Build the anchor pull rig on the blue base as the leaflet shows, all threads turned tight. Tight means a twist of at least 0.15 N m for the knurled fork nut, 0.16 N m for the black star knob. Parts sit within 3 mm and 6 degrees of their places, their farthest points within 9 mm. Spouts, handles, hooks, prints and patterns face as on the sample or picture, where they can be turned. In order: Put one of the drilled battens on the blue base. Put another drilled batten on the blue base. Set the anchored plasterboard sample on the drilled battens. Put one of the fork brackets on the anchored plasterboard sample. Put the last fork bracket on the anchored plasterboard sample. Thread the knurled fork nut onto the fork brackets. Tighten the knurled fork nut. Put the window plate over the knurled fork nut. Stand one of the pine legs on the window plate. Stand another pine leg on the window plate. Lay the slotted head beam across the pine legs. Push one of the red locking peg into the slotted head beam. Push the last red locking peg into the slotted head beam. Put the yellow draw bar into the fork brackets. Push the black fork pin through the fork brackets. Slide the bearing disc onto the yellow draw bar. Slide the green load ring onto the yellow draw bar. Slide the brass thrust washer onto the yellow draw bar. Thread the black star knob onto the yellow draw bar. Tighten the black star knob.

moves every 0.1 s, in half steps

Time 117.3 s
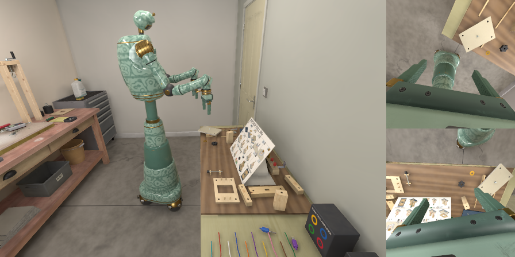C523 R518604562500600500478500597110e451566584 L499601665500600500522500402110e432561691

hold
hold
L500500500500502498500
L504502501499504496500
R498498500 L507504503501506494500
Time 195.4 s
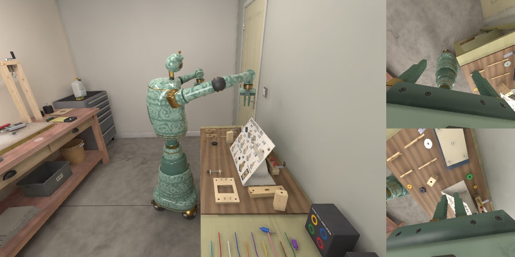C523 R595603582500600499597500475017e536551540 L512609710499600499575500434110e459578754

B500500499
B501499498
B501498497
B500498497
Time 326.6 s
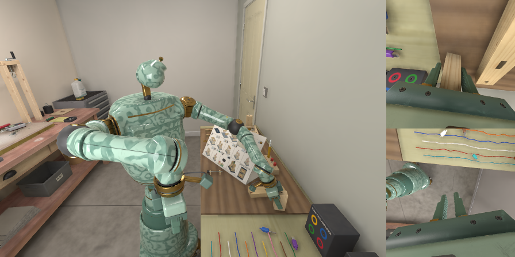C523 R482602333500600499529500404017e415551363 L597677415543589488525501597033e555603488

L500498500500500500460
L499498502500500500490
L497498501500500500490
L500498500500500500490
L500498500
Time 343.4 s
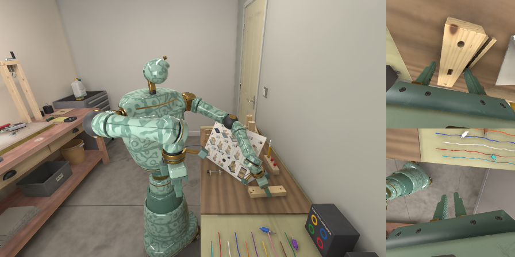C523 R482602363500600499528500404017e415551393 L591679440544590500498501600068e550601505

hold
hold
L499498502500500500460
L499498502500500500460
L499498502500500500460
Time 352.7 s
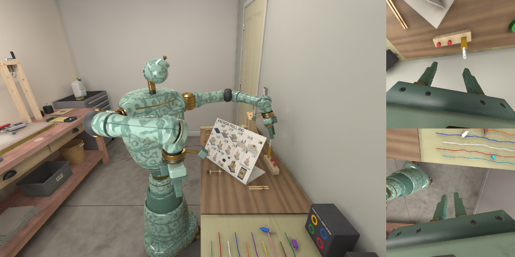C523 R481602364500600499528500404017e415550393 L619630502528593477553505585061e558578571

L503548401496546481500e517518450
L501578434497532486500e513526461
L501602468498516492500e505532473
L502604489498506496500
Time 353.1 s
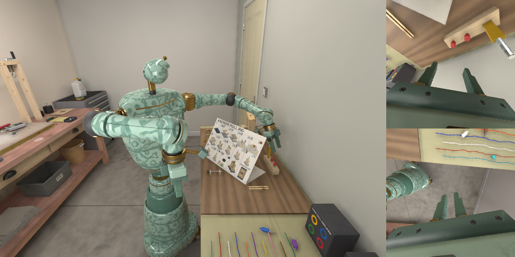C523 R481603363500600499528500404017e415550393 L619643486530590468573500569061e561583561

L499594502
L499572506
L501548506
L501524503
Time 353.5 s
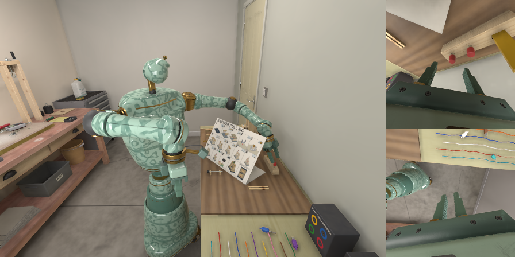C523 R482602363500600499528500404017e415550393 L619662485530589467574500568061e561589558

hold
hold
hold
hold
L501510503500500500474
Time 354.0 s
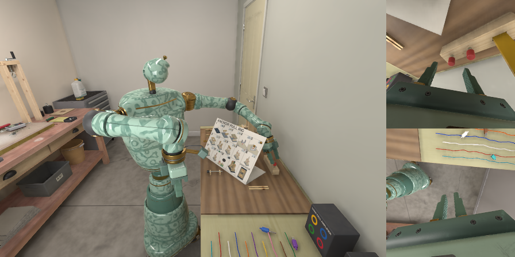C523 R482602363500600499528500404017e415550393 L619663485531589467574500568059e561590558

L501522503
L499526502
L499524502
L499514502
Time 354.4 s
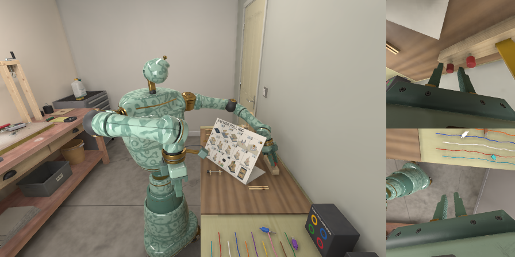C523 R482602363500600499528500404017e415550393 L619669486531589467574500568035e561592557

hold
hold
L500498500500500500464
hold
hold
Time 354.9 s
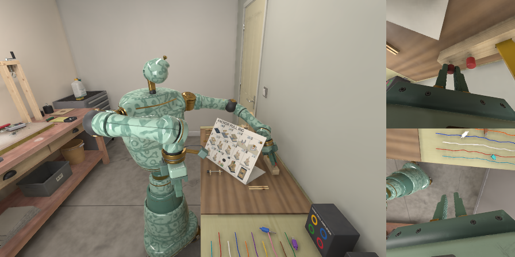C523 R482602363500600499528500404017e415550393 L620669486531589467574500568016e561592556

hold
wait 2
L499482502
L499464502
L498454499
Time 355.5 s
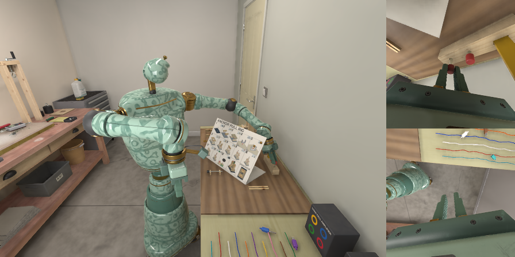C523 R482602363500600499528500404017e415550393 L620666486531589467574500568016e561591558

L498448503
L492442521501494503500
L483438542501486506500
L471442569502476508500
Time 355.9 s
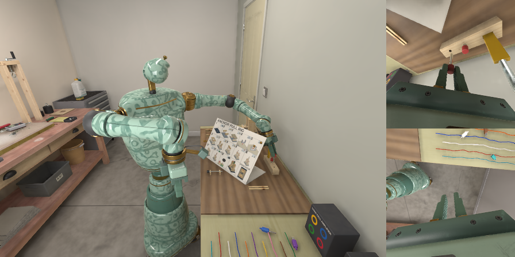C523 R482602363500600500528500404017e415550393 L618655489531590468571500570016e560585565

L462450592503468511500
L458454601503464514500
L458454606503462514500
L458454606504458512500
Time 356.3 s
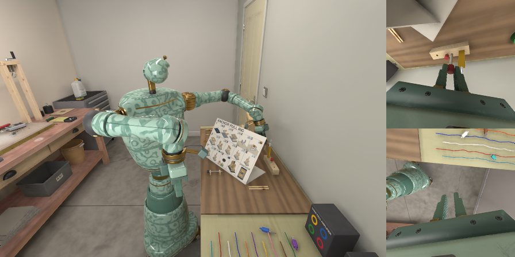C523 R482602364500600500528500404017e415550393 L610643509530593477552504585016e552579583

L458458606504456512500
L458460606505454510500e451486564
L458462608506450509500e447492559
L463464612506448509500e447492552
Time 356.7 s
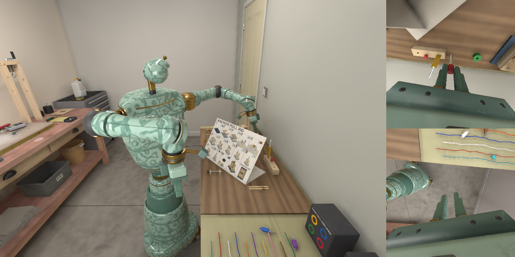C523 R481602364500600500528500404017e415550393 L601634532529595490520505598016e540575597

L471466614507444507500e448490545
L482466616508442505500
L493468616508442503500
L505470616508444498500
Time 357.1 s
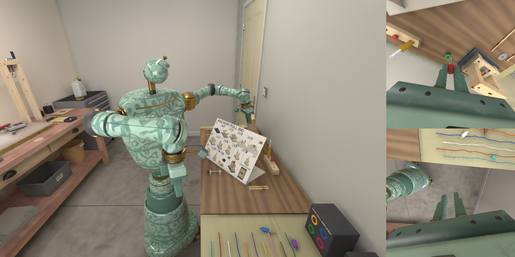C523 R481602364500600500528500404017e415550393 L596627557526596506478500597016e529573606

L516472618509448496500
L526476617508450495500e482490510
L533478617509454494500e492498505
L538478616507460493500
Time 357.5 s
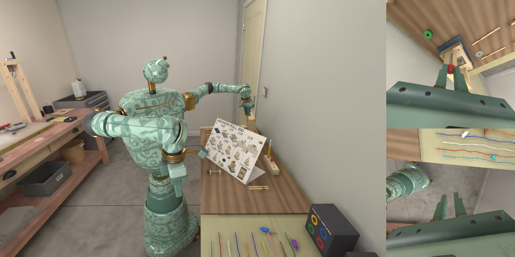C523 R481602364500600499528500404017e415550393 L601621586523595522439497579016e525571609

L539480614507462493500
L542482614508466491500
L545484613508468491500
L547484614508470491500e532508480
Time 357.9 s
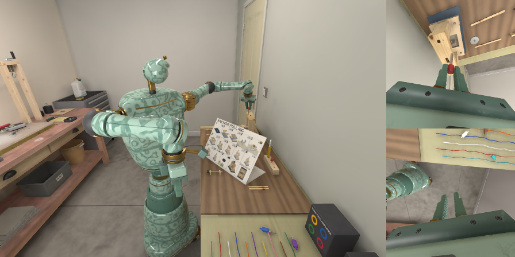C523 R481602364500600499528500404017e415550393 L610617611521593531420498560016e528570607

L546486611508472491500e539512472
L540496598506476490500e544512471
L532508581505480492500
L518522547506488494500
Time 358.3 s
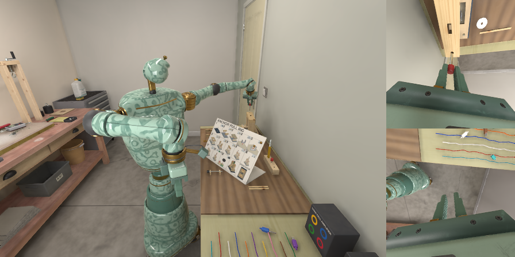C523 R482602364500600499528499404017e415550393 L619616632519591538410501544016e537572600

L507532516
L501520503
hold
hold
